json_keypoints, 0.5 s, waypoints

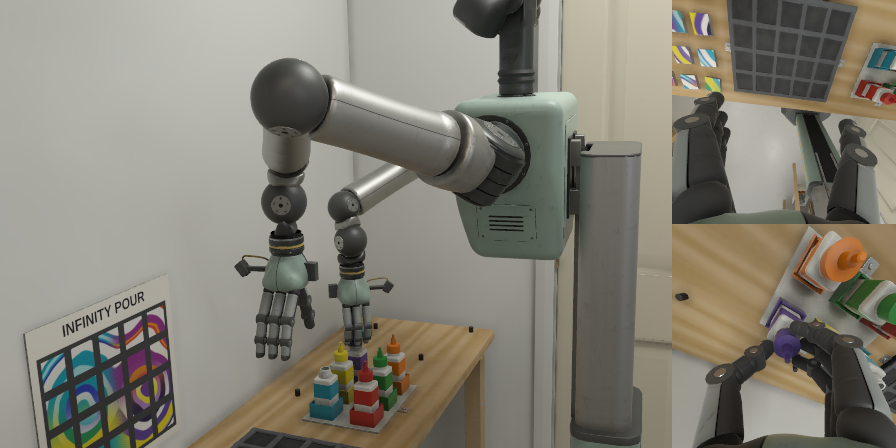R 460 -201 947, -1 0 -100, -52 85 1, 27, tips 0 -20 144, 23 16 145, 0 25 147, -23 16 145. L 392 274 1125, 0 0 -100, 0 -100 0, 126, tips 0 76 145, 23 -74 147, 0 -74 147, -23 -74 147. Base. Camera -159 1394 1575, 37 -91 -20, -93 -37 -4
{"right": {"points": [460.7, -201.7, 1066.6, 472.1, -221.4, 946.4, 447.4, -181.1, 946.8], "thumb": [0.0, -20.0, 144.3], "index": [23.0, 15.6, 145.1], "middle": [0.0, 25.0, 146.9], "ring": [-23.0, 15.5, 145.1]}, "left": {"points": [392.4, 274.3, 1245.1, 392.2, 201.3, 1125.1, 392.1, 347.4, 1125.2], "thumb": [0.0, 75.7, 144.9], "index": [23.0, -74.1, 146.5], "middle": [0.0, -74.1, 146.5], "ring": [-23.0, -74.1, 146.5]}, "base": [0.0, 0.0, 0.000]}

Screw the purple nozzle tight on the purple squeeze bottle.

{"right": {"points": [458.9, -201.1, 1066.8, 448.9, -214.0, 946.8, 467.3, -187.4, 946.8], "thumb": [0.0, -14.0, 142.4], "index": [23.0, 15.3, 145.0], "middle": [0.0, 16.3, 145.0], "ring": [-23.0, 15.6, 144.9]}, "left": {"points": [392.3, 274.3, 1245.1, 392.1, 201.5, 1125.0, 392.0, 347.6, 1125.3]}, "base": [0.2, 0.1, 0.000]}
